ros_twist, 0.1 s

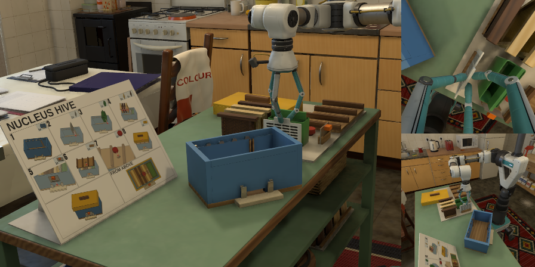R 455 -14 114, 0 0 -100, -6 -100 0, 12, tips 0 -9 200, 12 8 200, -12 8 200. Base. Camera -96 1444 631, 47 -82 -34, -88 -48 -5

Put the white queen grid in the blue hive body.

twist: {linear: {x: 0.000, y: 0.000, z: 0.000}, angular: {x: 0.00, y: 0.00, z: 0.00}}
gripper: {position: 0.000}
thumb: {thumb_x: 0.000, thumb_y: 0.030, thumb_z: -0.012}
index: {index_x: -0.005, index_y: -0.012, index_z: 0.001}
middle: {middle_x: 0.006, middle_y: -0.013, middle_z: -0.009}
cmd_vel: {linear: {x: 0.000, y: 0.000}, angular: {z: 0.00}}
